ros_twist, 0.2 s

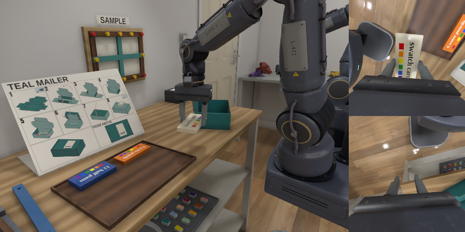R 302 -298 142, 0 0 -100, 0 100 0, 40. L 364 290 123, 1 1 -100, 91 42 1, 60. Base. Camera -101 828 380, 68 -66 -32, -70 -71 -2

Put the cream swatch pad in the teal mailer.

right_twist: {linear: {x: -0.002, y: -0.001, z: 0.000}, angular: {x: 0.00, y: 0.00, z: 0.00}}
right_gripper: {position: 0.040}
left_twist: {linear: {x: -0.036, y: -0.298, z: 0.000}, angular: {x: 0.00, y: 0.03, z: 0.34}}
left_gripper: {position: 0.057}
cmd_vel: {linear: {x: 0.000, y: 0.000}, angular: {z: 0.00}}
